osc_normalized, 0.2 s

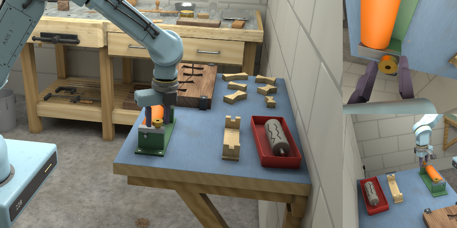R 528 132 91, 0 0 -100, 86 51 0, 38. Camera 683 -867 571, -12 90 -42, 99 15 3

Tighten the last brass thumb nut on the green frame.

[-0.033, 0.029, 0.001, 0.002, -0.001, 0.653, -0.06]
